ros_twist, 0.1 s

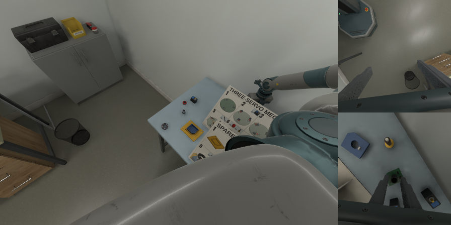R 329 -731 35, 0 0 -100, -45 -89 0, 34. L 466 529 434, 0 0 -100, 0 100 0, 128. Base. Head -25 57. Camera 116 -30 783, 49 -23 -84, -43 -90 0

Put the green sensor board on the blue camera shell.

right_twist: {linear: {x: 0.000, y: 0.000, z: 0.000}, angular: {x: 0.00, y: 0.00, z: 0.00}}
right_gripper: {position: 0.034}
left_twist: {linear: {x: 0.000, y: 0.000, z: 0.000}, angular: {x: 0.00, y: 0.00, z: 0.00}}
left_gripper: {position: 0.128}
cmd_vel: {linear: {x: 0.000, y: 0.000}, angular: {z: 0.00}}
head: {pan: 0.00, tilt: 0.00}
